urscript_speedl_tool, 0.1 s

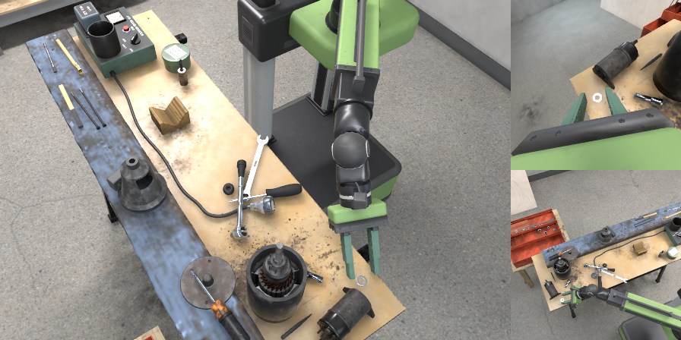R 229 881 381, 14 71 -69, -98 0 -20, 42. Camera 916, 0 81 59, 100 0 0

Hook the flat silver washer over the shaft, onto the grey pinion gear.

speedl(in_tool([0.000, 0.000, 0.000, 0.00, 0.00, 0.00]), a=5)
rq_move(157)
